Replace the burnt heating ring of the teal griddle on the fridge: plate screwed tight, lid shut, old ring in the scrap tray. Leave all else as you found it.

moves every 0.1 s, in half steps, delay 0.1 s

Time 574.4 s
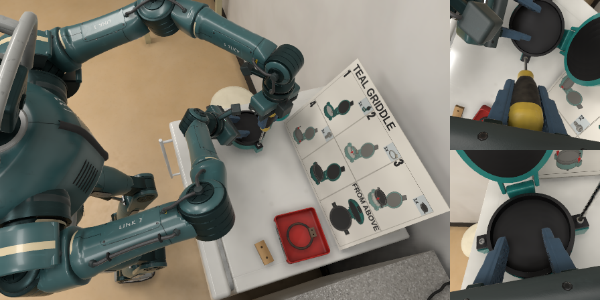C564 R521712374562569537551500414045e498637288 L534678357500600499592500540029e471628398

L496510502500624500500
L496510502503624499500
L497510505500622500500
L497510508500622500500
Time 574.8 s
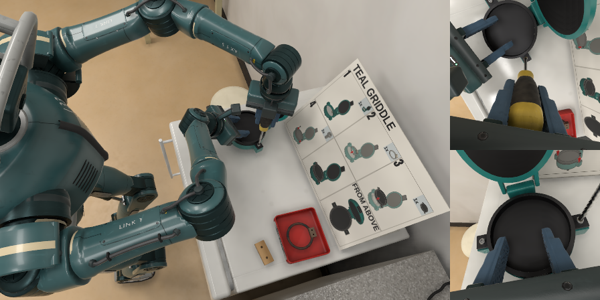C564 R521712374562569537551500414045e498637289 L533678356500600500589500455029e471630399

L497510508500622500500
L499510506503614499500
L501502506502574501500
L502496504501522503500
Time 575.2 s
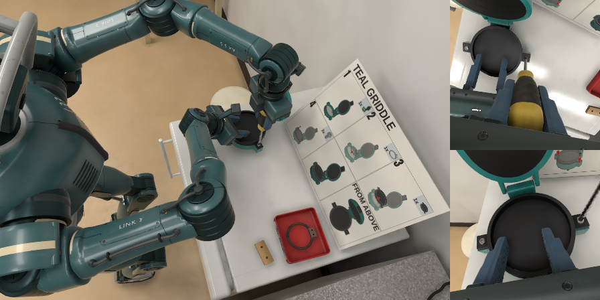C564 R521712374562569537551500414045e498637289 L532678358500600500526500403029e471631401

L504494500499458502500e499488494
R499520497 L504496498502408501500
L507498497500386500500
L508502495500382500500
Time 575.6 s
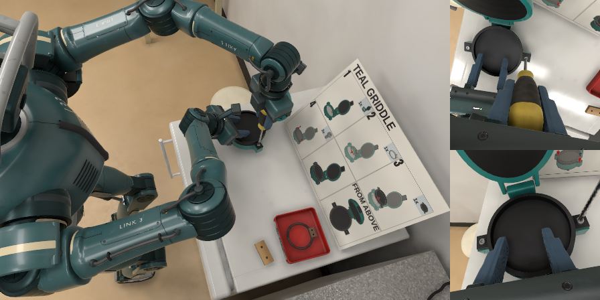C564 R521712374562569537551500414045e498637289 L532677357500600500563500422029e471629400

L508502498499380502500
L508502498499380502500
L509500501500378500500
L508500503500380500500
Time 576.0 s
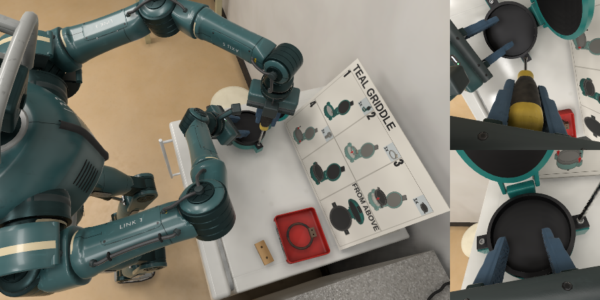C564 R521712374562569537551500414045e498637289 L534677357500600500600501508029e471628398

L509500505500380500500e497486493
L509502505500380500500
L507502504500380500500
L506502506499380502500
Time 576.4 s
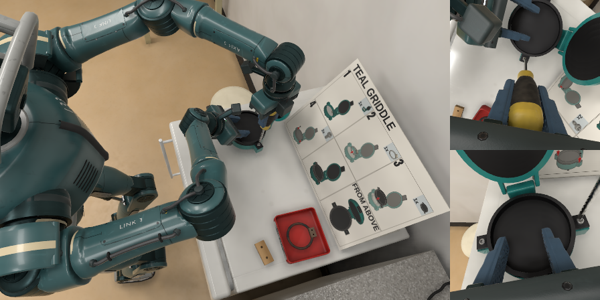C564 R521712374562569537551500414045e498637288 L535677357500600500558500581029e471626396

L504500509499378502500
L502500508499378502500
L500502507500380500500
L499502506500380500500
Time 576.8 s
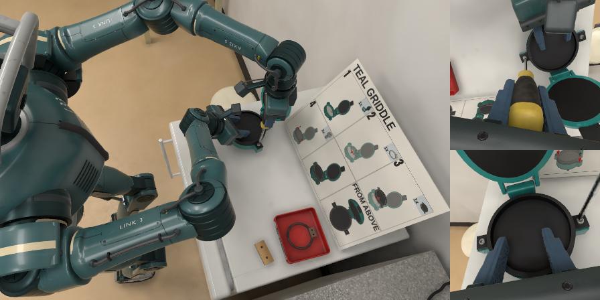C564 R521712374562569537551500414045e498637288 L535677359500600499475500597029e470625397

L499500506499380502500e493480500
L497500505499380502500
L495502504499380502500
L496502502499380502500
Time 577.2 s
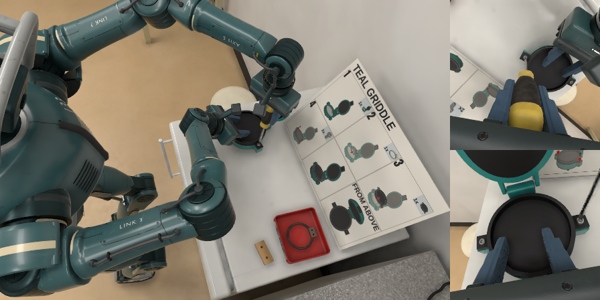C564 R521712374562569537551500414045e498637289 L534677360500600500415500553029e468621397

L496500502499380502500
L496500500501388503500
L498504499499426502500
L500506500
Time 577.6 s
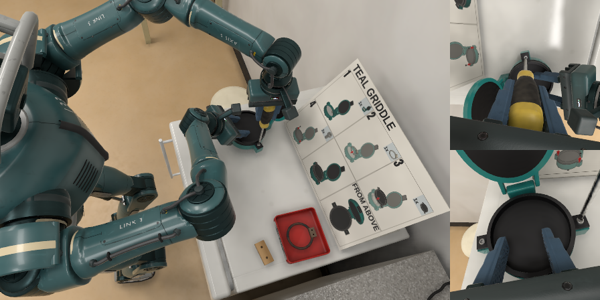C564 R521712374562569537551500414045e498637289 L533677360500600500403500475029e468618397

L502510501
L502514501500500500500
hold
hold
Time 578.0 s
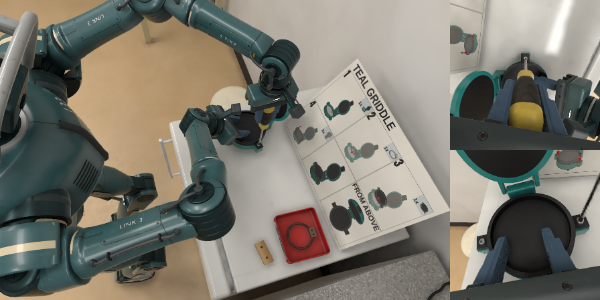C564 R521712374562569537551500414045e498637289 L533678360500600499405500470029e467618397

hold
L505510503502548501500
L508510503502596501500
L508510503502620501500
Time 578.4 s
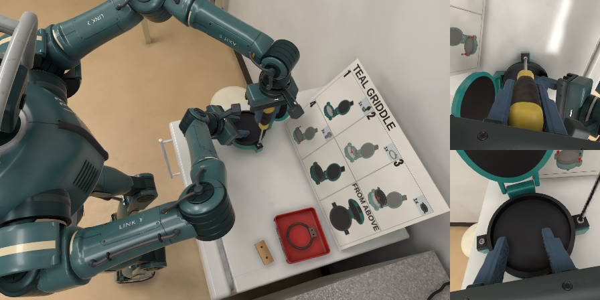C564 R521712374562569537551500414045e498637288 L533678360500600499400500491029e468620397

L509510501500622500500
L507510500500622500500
L508510498503622499500
L507510497503624499500
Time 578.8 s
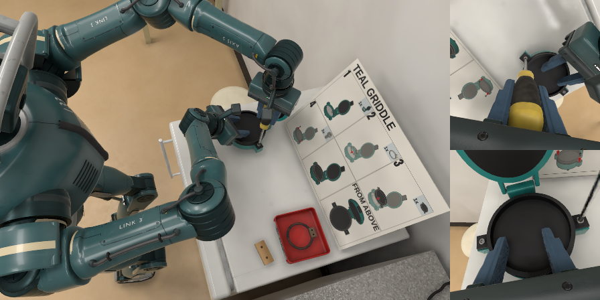C564 R521712374562569537551500414045e498637288 L535678359500600499436501577029e470624397

L507510497500622500500e505512496
L504510498500622500500
L502510497501622498500
L500510496503624499500
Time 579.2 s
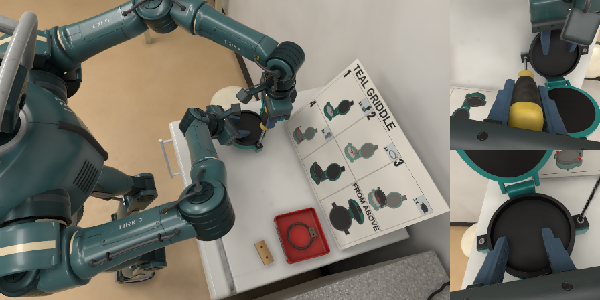C564 R521712374562569537551500414045e498637288 L535678358500600499507501600029e470626397

L499510497503622499500
L499510497502622501500
L498510499500622500500
L497510501500622500500
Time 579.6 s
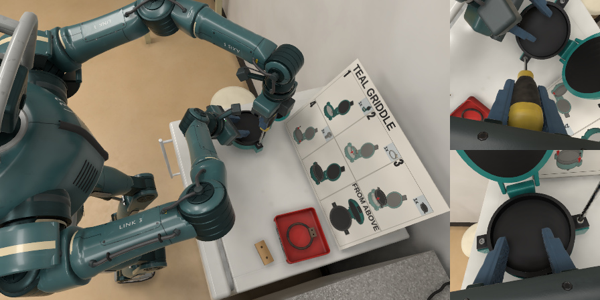C564 R521712374562569537551500414045e498637288 L534678357500600499581501559029e471628397

L497510501501624498500
L496510502501624498500
L496510502500622500500
L497510505500622500500e499506509
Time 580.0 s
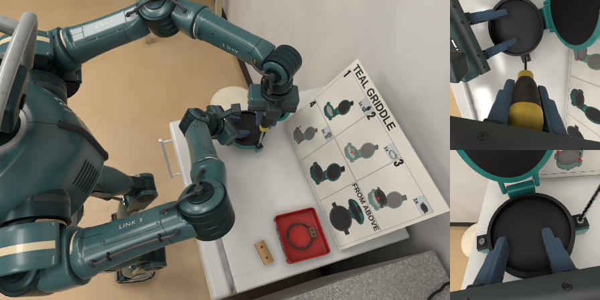C564 R521712374562569537551500414045e498637288 L533678357500600499594500466029e471630399

L497510505502622501500e499504506
L499510506501622498500
L500510507500614500500
L500502507500574500500
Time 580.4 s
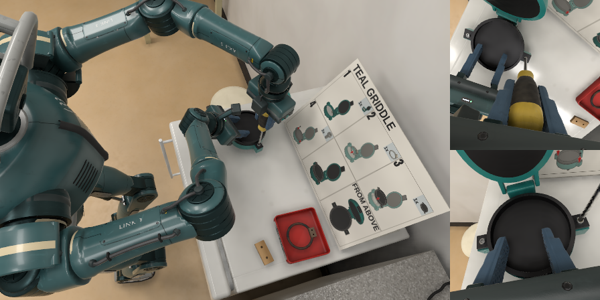C564 R521712374562569537551500414045e498637289 L532678357500600499536499407029e471631401

L502496504500522500500
L503494499502458501500
L505496496502410501500
L508500495500386500500
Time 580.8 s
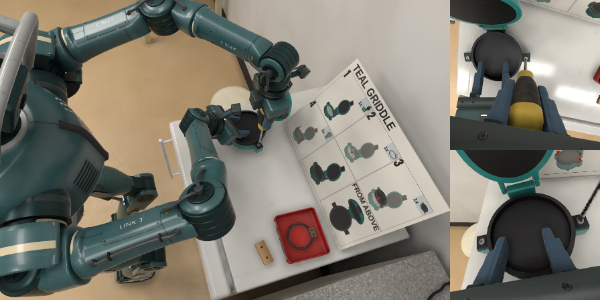C564 R521712374562569537551500414045e498637288 L532677357500600500554500416029e471630400

L508502498497380501500
L508502498499380502500
L508500498499380502500e500488488
L509500501500380500500
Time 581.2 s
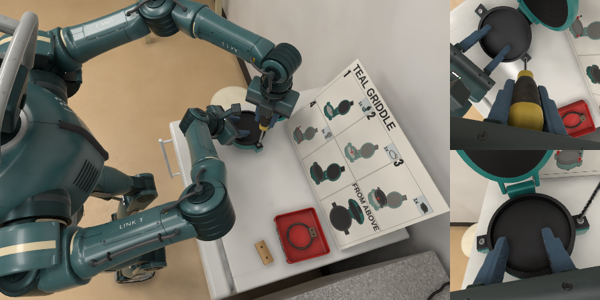C564 R521712374562569537551500414045e498637288 L533677357500600500597500475029e471629398

L508500503500380500500
L507502504499380502500
L507502504499378502500
L506502506500378500500
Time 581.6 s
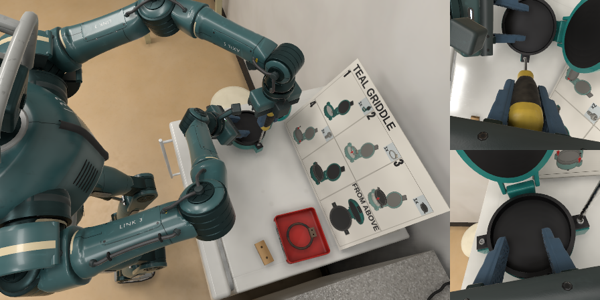C564 R521712374562569537551500414045e498637289 L535677357500600500574501567029e471627397

L506502506500380500500
L505500508500380500500e497486498
L502500508499380502500e498484496
L500500507499380502500
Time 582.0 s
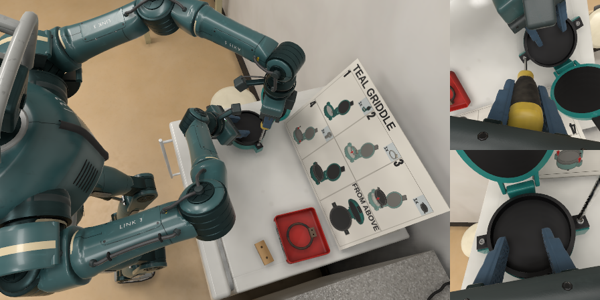C564 R521712374562569537551500414045e498637289 L535677358500600500497500600029e470625396

L500502507499380502500
L499502506500380500500
L497502505499380502500
L495500504499380502500
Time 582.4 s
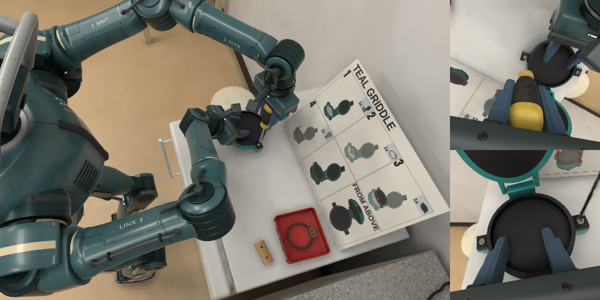C564 R521712374562569537551500414045e498637288 L534678360500600500422500562029e469622397

L495500504499380502500
L494502501499380502500e493478496
L496502500499386502500
L498502499500426500500
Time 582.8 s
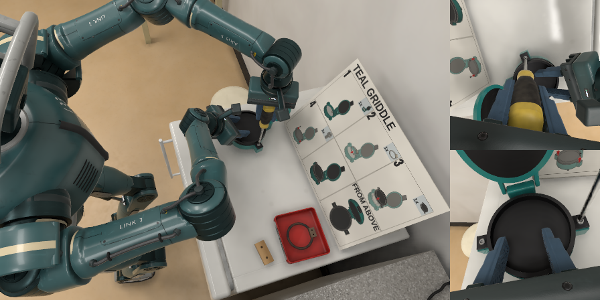C564 R521712374562569537551500414045e498637288 L533678360500600499402500482029e467618397

L500506500
L502510501499496502500
L503514502
hold
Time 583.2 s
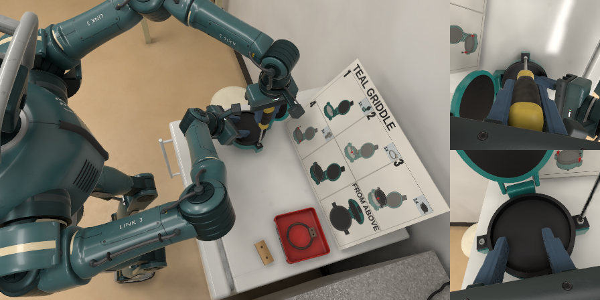C564 R521712374562569537551500414045e498637288 L533678360500600499405500470029e467618397

L502510501502500501500
R499522497
hold
L502510501502508501500
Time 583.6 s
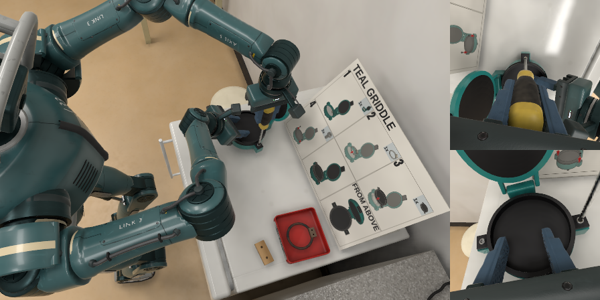C564 R521712374562569537551500414045e498637288 L533678360500600499405500469029e467618397

L503510502502550501500
L508510503502594501500
L508510503502616501500
L509510501500622500500
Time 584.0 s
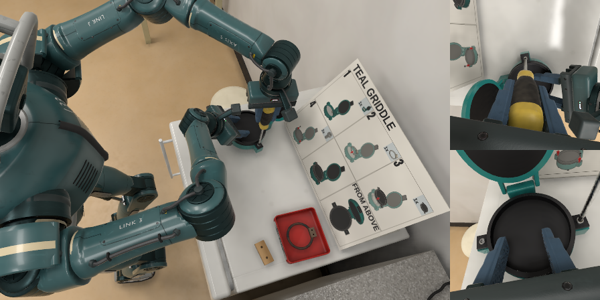C564 R521712374562569537551500414045e498637288 L534678360500600499403500523029e468621397

L507510500500622500500
L507510500500622500500
L507510497503622499500
L505510496503624499500
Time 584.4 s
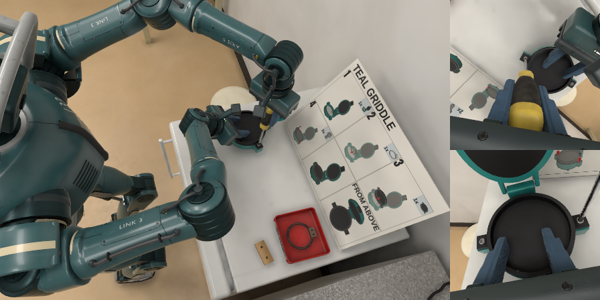C564 R521712374562569537551500414045e498637288 L535678359500600499445501584029e470624397

L505510496503624499500
L504510498500622500500
L502510497500622500500
L499510497501622498500
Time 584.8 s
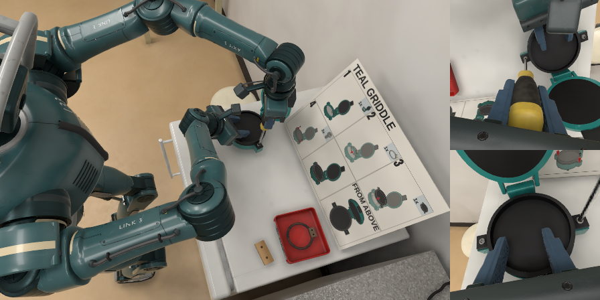C564 R521712374562569537551500414045e498637288 L535678358500600499529501596029e471627397

L499510497501622498500e501504503
L498510499502622501500
L498510499502624501500
L496510500503624499500
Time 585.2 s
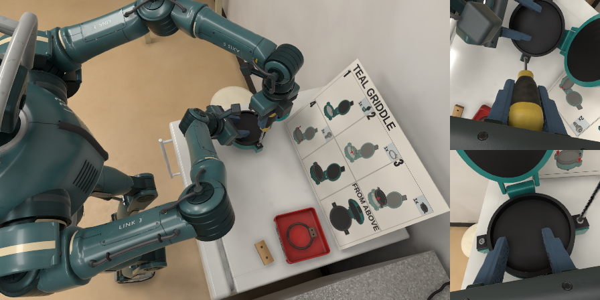C564 R521712374562569537551500414045e498637288 L534678357500600499596500530029e471628397

L496510502501622498500
L497510505500622500500
L497510505500622500500
L497510505500622500500
